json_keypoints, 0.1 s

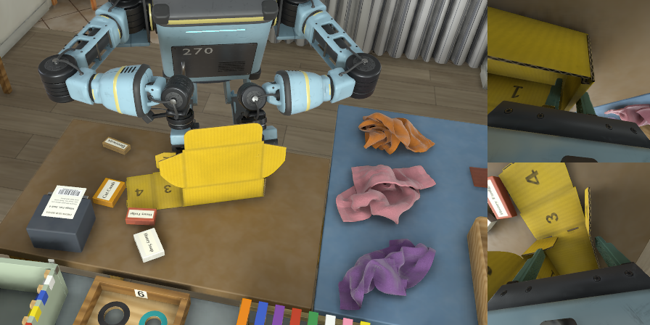R 507 -112 68, 15 3 -99, -99 8 -14, 97. L 533 83 34, 49 5 -87, -8 100 2, 26. Camera 1501 -99 1033, -71 10 -70, 12 99 2
{"right": {"points": [489.9, -114.8, 186.9, 565.2, -116.5, 76.6, 449.4, -107.0, 59.9]}, "left": {"points": [474.7, 76.7, 138.9, 531.2, 105.6, 34.6, 534.7, 60.2, 33.8]}}

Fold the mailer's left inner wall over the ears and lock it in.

{"right": {"points": [492.1, -115.2, 183.8, 565.9, -117.0, 72.5, 449.8, -107.4, 57.3]}, "left": {"points": [474.6, 78.2, 143.6, 530.4, 105.2, 38.5, 533.8, 59.8, 38.4]}}
